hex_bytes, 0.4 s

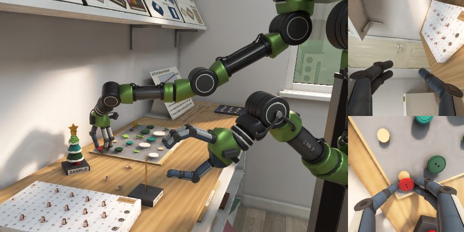R -280 440 1104, 0 100 0, 79 0 -61, 36, tips 0 -27 145, 12 26 146, -12 26 146. L 6 248 570, -96 13 -26, 13 99 3, 53, tips 0 35 145, 12 -35 146, -12 -35 146. Base. Camera 1265, 1 26 96, 100 -4 0

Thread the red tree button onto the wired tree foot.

7FD8097E9800800800B7B8008008008008008008008008007FE7FE7FC80080080093E800800800800800800800800800800800800
